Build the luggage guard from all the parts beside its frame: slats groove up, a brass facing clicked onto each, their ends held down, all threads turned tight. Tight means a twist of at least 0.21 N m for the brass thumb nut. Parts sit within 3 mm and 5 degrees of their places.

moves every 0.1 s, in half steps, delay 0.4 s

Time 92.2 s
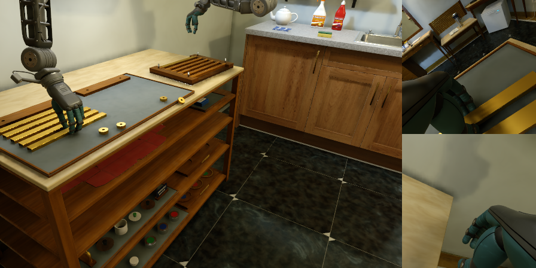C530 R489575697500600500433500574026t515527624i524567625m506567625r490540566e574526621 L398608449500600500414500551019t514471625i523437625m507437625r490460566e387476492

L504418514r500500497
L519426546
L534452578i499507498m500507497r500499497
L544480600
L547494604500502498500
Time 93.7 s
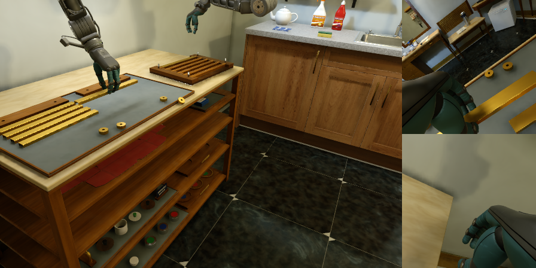C530 R489575697500600500433500574026t515527624i524567625m506567625r490540566e574526621 L419591496500600500415500553017t514469624i524437625m506437625r490457556e382458493

L547500604e505572521
L547500604e508578525
L545500606502502500500e511584531
L549500604e516588536
L547500604e517588546
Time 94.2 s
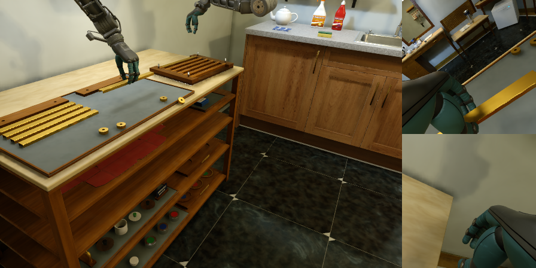C530 R489575697500600500433500574026t515527624i524567625m506567625r490540566e574526621 L431591523501600500416501554017t514469624i524437625m506437625r490457556e383472494

L545500604
L547500604500502500500
L547500604
L547500606
L547500604
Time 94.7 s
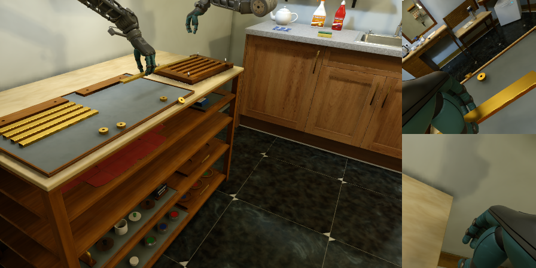C530 R489575697500600500433500574026t515527624i524567625m506567625r490540566e574526621 L443591550502600501416501554017t514469624i524437625m506437625r490457556e386494503

L547500604502502498500
L547498604
L547498604
L547500604
L547500604
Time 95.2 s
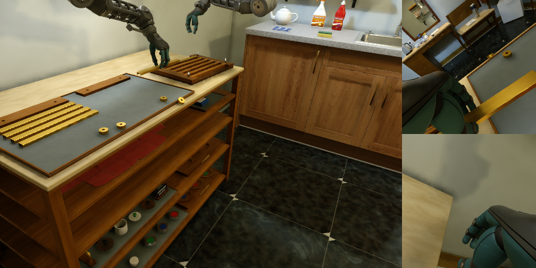C530 R489575697500600500433500574026t515527624i524567625m506567625r490540566e574526621 L455591577502600501416501555017t514469624i524437625m506437625r490457556e394515521

L547498604
L547498604502502500500
L545500604
L544508600
L540516589
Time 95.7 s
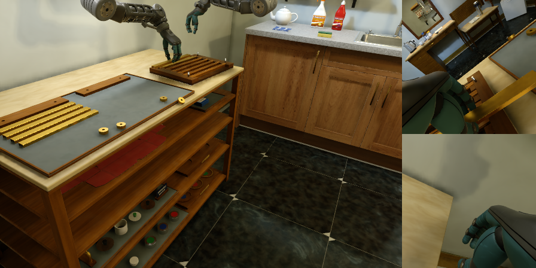C530 R489575697500600500433500574026t515527624i524567625m506567625r490540566e574526621 L467591604503600501417502556017t514469624i524437625m506437625r490457556e404527545

L527528557
L510536525
L501528504
hold
hold
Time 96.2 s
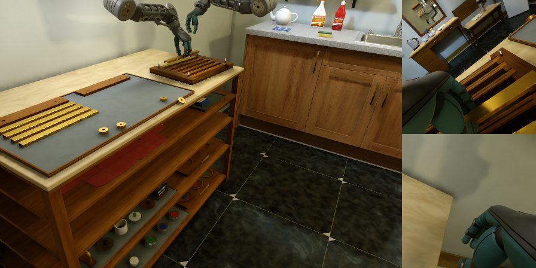C530 R489575697500600500433500574026t515527624i524567625m506567625r490540566e574526621 L478593630503600501418502557017t514469624i524437625m506437625r490457556e418530570

L500498500500502500500
Lt500487496
hold
L500500500
L498508500500500502500
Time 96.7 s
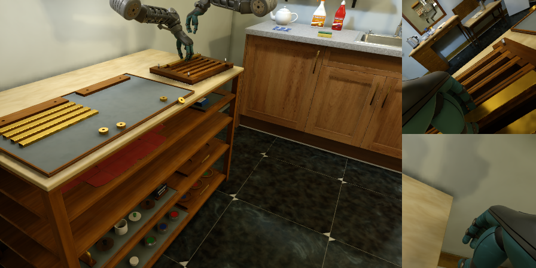C530 R489575697500600500433500574026t515527624i524567625m506567625r490540566e574526621 L480598633503600502417502556017t514469624i524437625m506437625r490457556e421529573

L498516500503502506500
L500520502
L500518500
L500514500
L500510500
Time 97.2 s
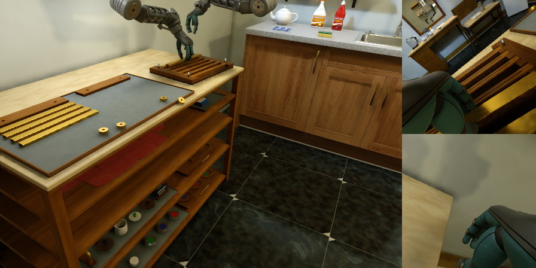C530 R489575697500600500433500574026t515527624i524567625m506567625r490540566e574526621 L480599633503600501418501557017t514469624i524437625m506437625r490457556e421529574

L500506500
hold
Lt502487497
hold
Lt501490497i499505498m500505498
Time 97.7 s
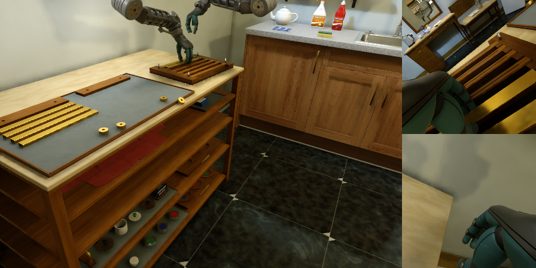C530 R489575697500600500433500574026t515527624i524567625m506567625r490540566e574526621 L479603634501600502418499558017t514469624i524437625m506437625r490457556e422529575

Lt500496499i500502500m500502500
Lt500501500i500499500m500499500
Lt500502500i500497500m500497500
hold
L500502500
L500498500t500501500r500501502
L500486500r500501505
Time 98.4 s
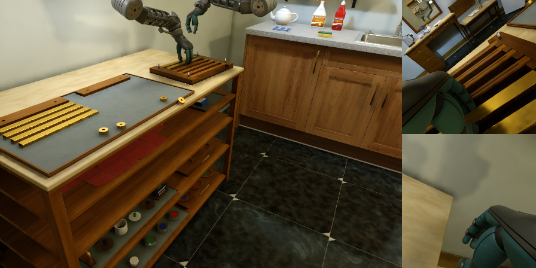C530 R489575697500600500433500574026t515527624i524567625m506567625r490540566e574526621 L480603634501600503418499558019t514471625i524437625m507436625r490457556e422529575

L502474500498500500500t501501500r500501505
L520476501496502501500i500499500r500501505
L538486500496502501500m500499500r500501505
L536504500r500501504
L518518499
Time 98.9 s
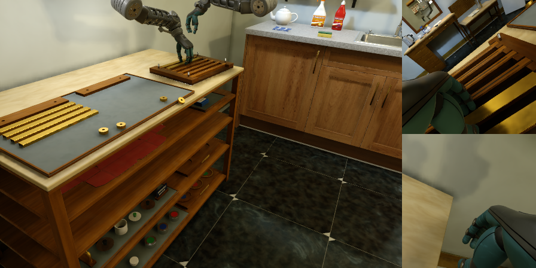C530 R489575697500600500433500574026t515527624i524567625m506567625r490540566e574526621 L479601633501600502418499558023t514473624i524434625m507434625r490458559e422529574

L504524499r500500501
L502522500
L499524496498502500500
hold
Lt497502501
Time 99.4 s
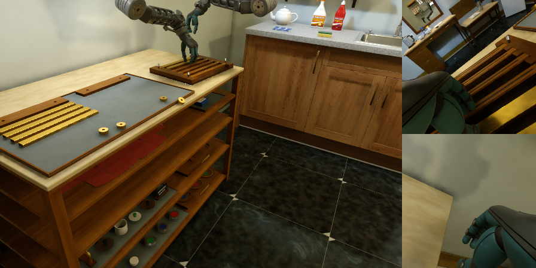C530 R489575697500600500433500574026t515527624i524567625m506567625r490540566e574526621 L486601634500600500419500559025t515473624i524433625m507433625r490460565e426529577

Lt496502501
L499516492t496504501i500499500m500499500
L499500492
L496478488t495505501
L483452470t497504501
L469440446500498498500t501500500
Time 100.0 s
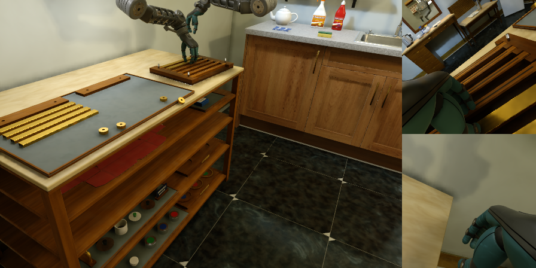C530 R489575697500600500433500574026t515527624i524567625m506567625r490540566e574526621 L486601634499600501419499559023t517472624i524433625m507433625r490460566e426529578

L455462416t502498500e442504416
L448486401e442502402
L445500395
L444502397500498500500
L444502397
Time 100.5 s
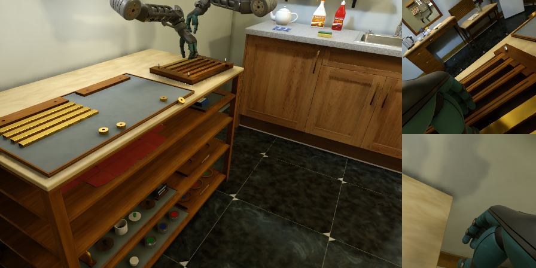C530 R489575697500600500433500574026t515527624i524567625m506567625r490540566e574526621 L483593628500600500419500559029t513476625i524432625m507432625r490460566e419530571

L444504397498498500500
L445504395
L446502397
L446502397500498498500
L444502397
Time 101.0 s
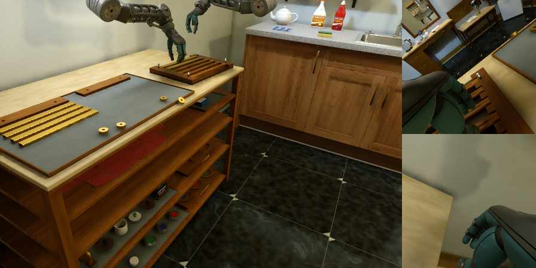C530 R489575697500600500433500574026t515527624i524567625m506567625r490540566e574526621 L469592602500600501418499558027t514474625i524432625m507432625r490460566e405527546

L444502397500498500500
L446502397
L446504397
L446504397498498500500
L444502397
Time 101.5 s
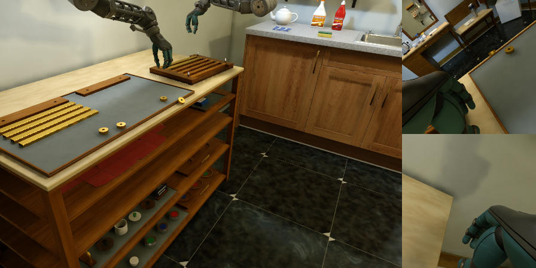C530 R489575697500600500433500574026t515527624i524567625m506567625r490540566e574526621 L454592575500600500417500556027t514474625i524432625m507432625r490460566e393514521

L446502397500498500500
L446502397
L445502395
L443502395500498500500
L444502397
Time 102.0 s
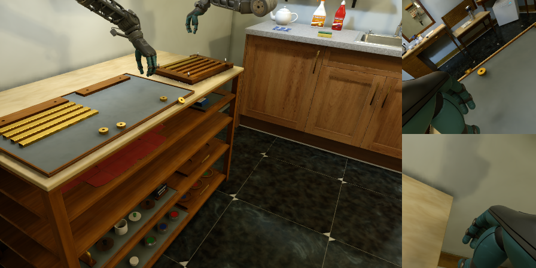C530 R489575697500600500433500574026t515527624i524567625m506567625r490540566e574526621 L440593549500600500417500555027t514474625i524432625m507432625r490460566e386494503

L444502397
L446502397500498498500
L446502397
L446502397
L446502397
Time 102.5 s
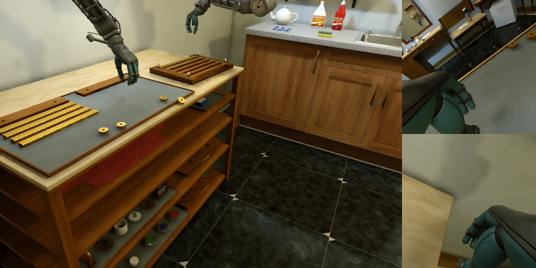C530 R489575697500600500433500574026t515527624i524567625m506567625r490540566e574526621 L426594522500600501416499554027t514474625i524432625m507432625r490460566e383472495

L446500397498498500500
L446500397
L444502397500498500500
L444502397
L446502397
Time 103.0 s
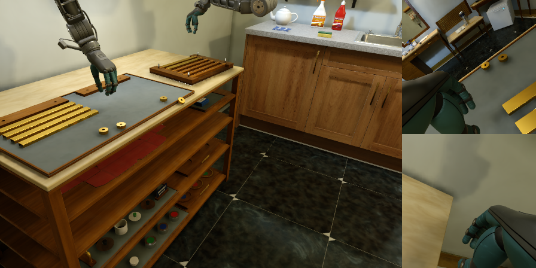C530 R489575697500600500433500574026t515527624i524567625m506567625r490540566e574526621 L412595495501600501415500553027t514474625i524432625m507432625r490460566e382460493

L448506401
L451514408500498500500
L466528438
L483536468
L496528490
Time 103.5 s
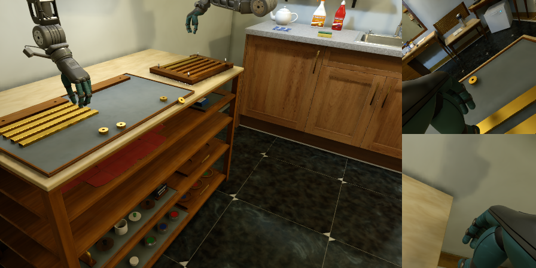C530 R489575697500600500433500574026t515527624i524567625m506567625r490540566e574526621 L397595469500600500414500552027t514474625i524432625m507432625r490460566e382459493

hold
hold
hold
L500510500498502502500
L500520500
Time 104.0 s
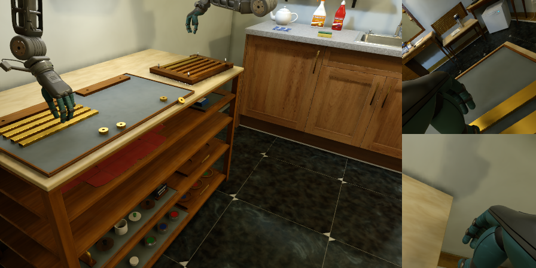C530 R489575697500600500433500574026t515527624i524567625m506567625r490540566e574526621 L390601455501600501414500551027t514474625i524432625m507432625r490460566e384469492

L502528500
L500528500
L500522500
L500516500
hold
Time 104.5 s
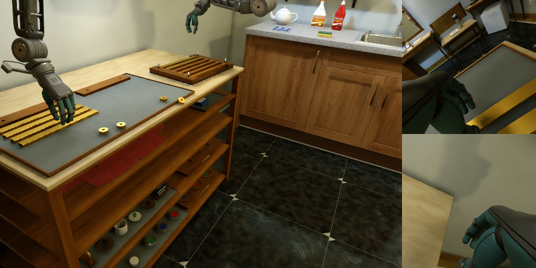C530 R489575697500600500433500574026t515527624i524567625m506567625r490540566e574526621 L390603454500600500414500552027t514474625i524432625m507432625r490460566e385470492

hold
hold
Lt501494499i500504500m500504500
Lt501494500
Li500504500m500504500
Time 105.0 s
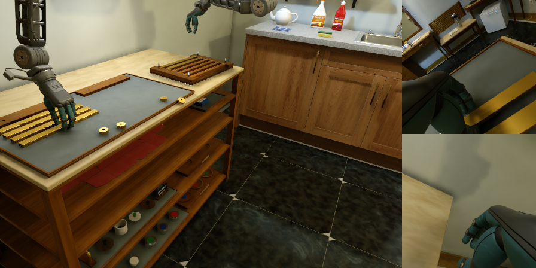C530 R489575697500600500433500574026t515527624i524567625m506567625r490540566e574526621 L389608454499600500414499552027t514474625i524432625m507432625r490460566e386475492

Lt501501500i500504500m500505500
Li500502500
Lt501494499i499500500m500500499
Lt501487497i499501499m499501499r500500499
Lt502482495i499505498m499504498r500500497
L502500502i499507498m499506498
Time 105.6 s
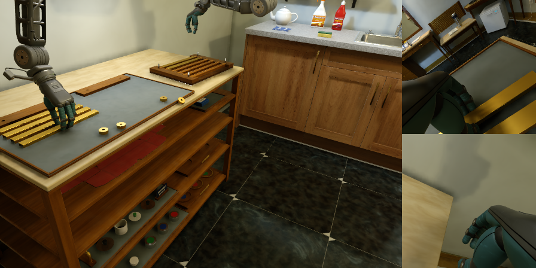C530 R489575697500600500433500574026t515527624i524567625m506567625r490540566e574526621 L390608454499600500414499552020t514473625i524437625m507437625r490460566e386475492

L502488502t501486496r500500497
L500470502m500507497r500500497
L500440502
L506418511r500500497
L523426541
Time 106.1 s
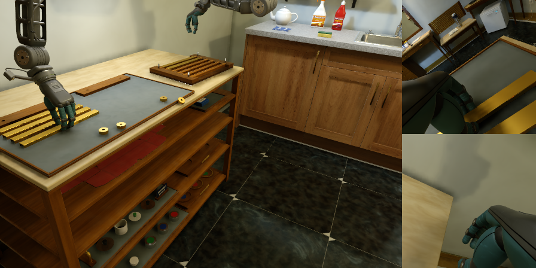C530 R489575697500600500433500574026t515527624i524567625m506567625r490540566e574526621 L390608455499600500414500552017t515469624i523436625m506436625r490460563e386475492

L541452570r500499497
L553478593
L556492597
L556500599502502500500r500499499
L556502599
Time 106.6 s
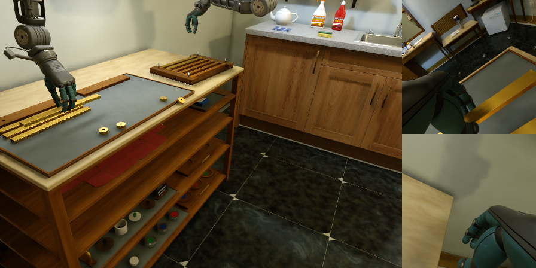C530 R489575697500600500433500574026t515527624i524567625m506567625r490540566e574526621 L393593460499600500414499552017t514469624i523437625m506437625r490459559e383459492

L556500599
L556500599
L556500599502500498500
L556500599502502498500
L556500599
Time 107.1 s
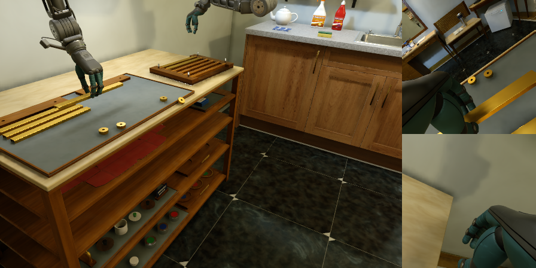C530 R489575697500600500433500574026t515527624i524567625m506567625r490540566e574526621 L407591485499600500415499553017t514469624i523437625m506437625r490458556e382454493

L556500599
L556500599
L556500599
L556502599502502500500e507574517
L558500598t500487497r500499499
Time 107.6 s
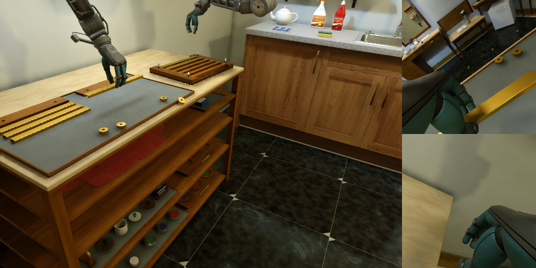C530 R489575697500600500433500574026t515527624i524567625m506567625r490540566e574526621 L422591511500600501416500554017t514469624i523437625m506437625r490458556e382462493

L556500599
L556500599500502500500
L556500599
L556500599
L556500599
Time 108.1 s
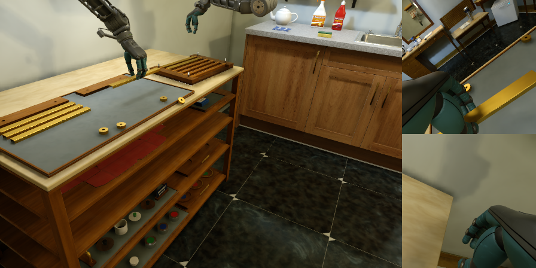C530 R489575697500600500433500574026t515527624i524567625m506567625r490540566e574526621 L436591536500600501416499555017t514469624i523437625m506437625r490457556e384480497

L556500599502502500500
L556498599
L558500596
L558500598e538566587
L556500599
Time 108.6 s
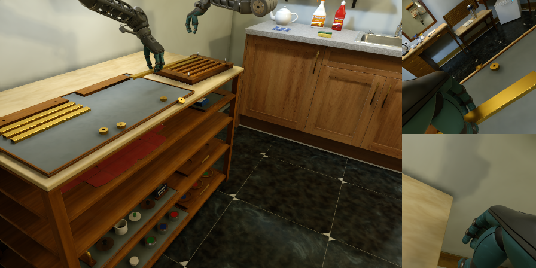C530 R489575697500600500433500574026t515527624i524567625m506567625r490540566e574526621 L451591562500600501417500555017t513469625i523437625m506437625r490457555e390503508

L554498599502502500500
L556498597
L558498598
L556500599500502500500
L556500599
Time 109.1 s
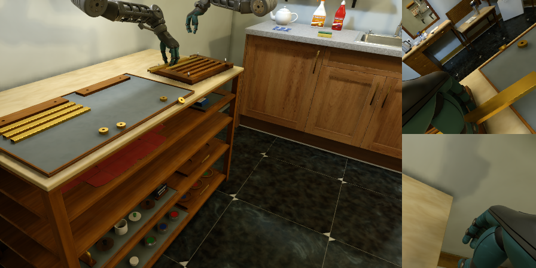C530 R489575697500600500433500574026t515527624i524567625m506567625r490540566e574526621 L465591587500600502417499556017t513469625i523437625m506437625r490457555e399521528

L556500597
L553506593502500500500
L547514584
L531528554t502486496
L514536524
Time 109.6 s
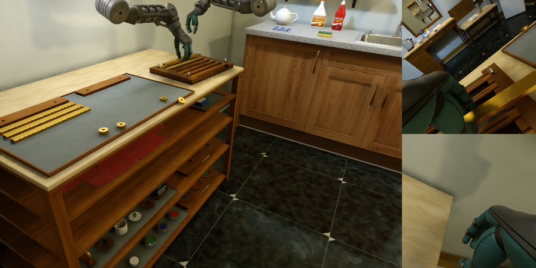C530 R489575697500600500433500574026t515527624i524567625m506567625r490540566e574526621 L480591613501600502418499557017t513469625i523437625m506437625r490457555e413531553

L502526502
L500510498
L500500500502502500500
hold
hold
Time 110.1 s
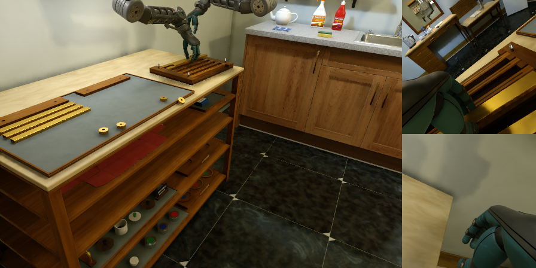C530 R489575697500600500433500574026t515527624i524567625m506567625r490540566e574526621 L488597627501600502418499558017t514469625i523437625m506437625r490457555e424531570

L498508500500498502500
L498518500501498504500
L500522500501498504500
L502518500
L500514500
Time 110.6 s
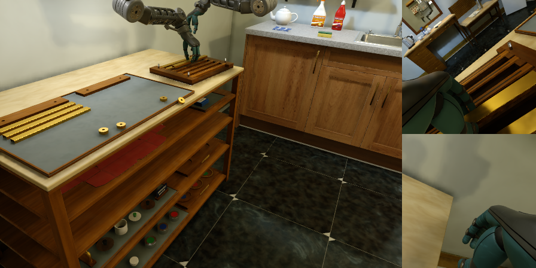C530 R489575697500600500433500574026t515527624i524567625m506567625r490540566e574526621 L488598627501600503419499558017t514469625i523437625m506437625r490457555e425531570

L500510500
L500506500
hold
hold
Lt502490497i500505498m500505498
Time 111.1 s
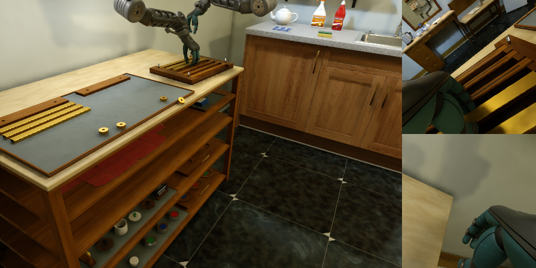C530 R489575697500600500433500574026t515527624i524567625m506567625r490540566e574526621 L488603627498600503418497557017t514469625i523437625m506437625r490457555e426531570

Lt501496499i500502499m500502499
Lt500501500i500499500m500499500
Lt500503500i500497500m500497500
Li500497500m500497500
hold
L500498500t500502500r500501503
L500486500t501501500r500503506
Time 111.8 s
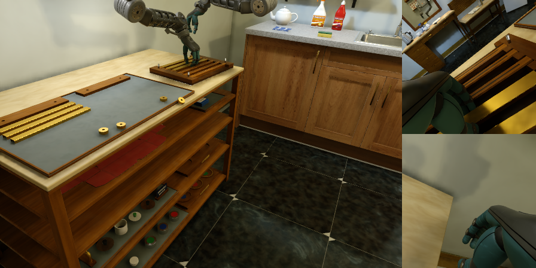C530 R489575697500600500433500574026t515527624i524567625m506567625r490540566e574526621 L488603628499600503418497557019t514471625i523437625m506436625r490457555e426531570

L504474499t501500500r500502507
L520476501496502499500r500501506
L536488500493504497500i500500501r500500504
L535504503r500500503
L518518499498502500500
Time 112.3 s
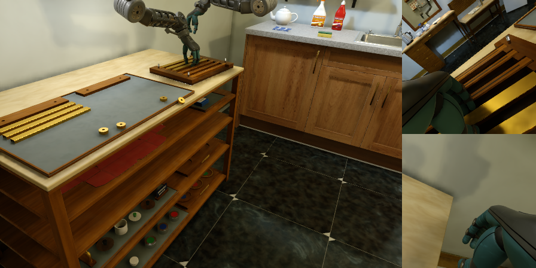C530 R489575697500600500433500574026t515527624i524567625m506567625r490540566e574526621 L488602627499600503418497557025t514474625i523434625m506433625r490458558e426531570

L504524499
L500522500
L499524496
hold
Lt497501500
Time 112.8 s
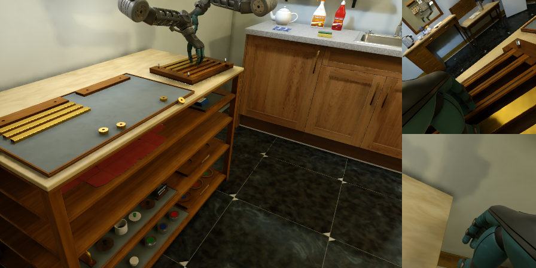C530 R489575697500600500433500574026t515527624i524567625m506567625r490540566e574526621 L494601627500600500419500559025t515473625i524434626m506433625r490459566e430531573

Lt496501500
L499516494t496502501i500499500m500499501
L497500494497500496500i500498500
L495478491t495502501m500499500e492504485
L482452473
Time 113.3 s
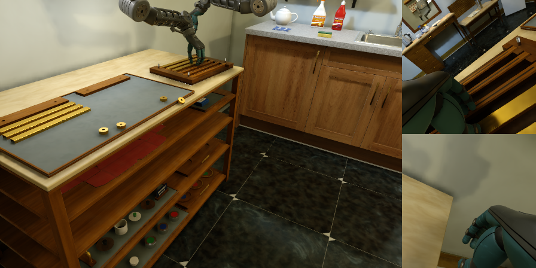C530 R489575697500600500433500574026t515527624i524567625m506567625r490540566e574526621 L494601628498600501419498559024t517473624i523434626m506433625r490459566e430531574

L466438449t501500500
L448460423498498500500
L439486408
L434502401
L434502401500498498500
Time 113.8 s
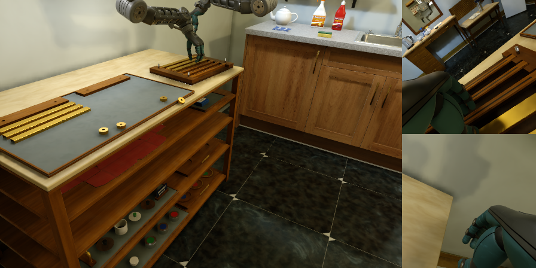C530 R489575697500600500433500574026t515527624i524567625m506567625r490540566e574526621 L492595624500600500419499559028t512475625i523432626m506432625r490459566e428532570

L434502401
L434502403
L434504403
L435504405500498500500
L434504403
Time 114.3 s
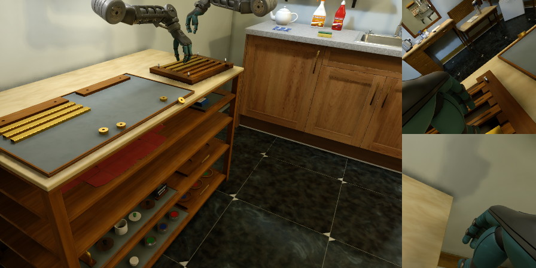C530 R489575697500600500433500574026t515527624i524567625m506567625r490540566e574526621 L476592601500600500418500557027t514475625i523432626m506432625r490459566e411530548

L434502403
L436502403498498500500
L437502405
L436504403
L434502403
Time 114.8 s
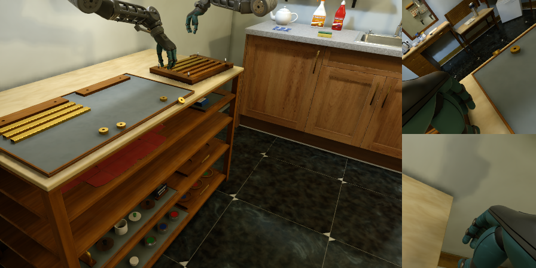C530 R489575697500600500433500574026t515527624i524567625m506567625r490540566e574526621 L459592575500600501417500556027t514475625i523432626m506432625r490459566e397518524

L434502403500498500500
L435502405
L435504405500498500500
L434502403
L434502403
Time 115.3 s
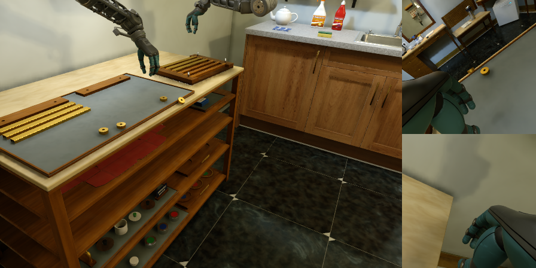C530 R489575697500600500433500574026t515527624i524567625m506567625r490540566e574526621 L442593550500600500417500556027t514475625i523432626m506432625r490459566e387498505

L434502403500498500500
L434502403
L436502403
L436502403
L436502403500498500500
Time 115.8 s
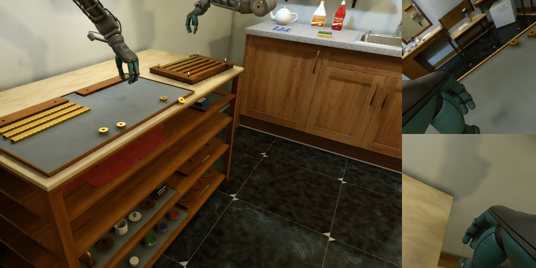C530 R489575697500600500433500574026t515527624i524567625m506567625r490540566e574526621 L425594525500600500416500555027t514475625i523432626m506432625r490459566e383476496

L434502403
L435502405
L437502405
L436502403500498500500
L434502403
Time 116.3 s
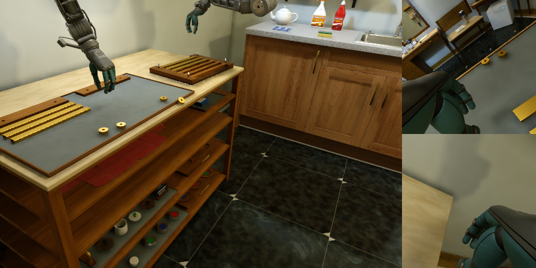C530 R489575697500600500433500574026t515527624i524567625m506567625r490540566e574526621 L409594500500600501415500553028t514475625i523432626m506432625r490459566e382462493

L435502405
L439506406498500500500
L444514414
L461528441500500500500
L479536471
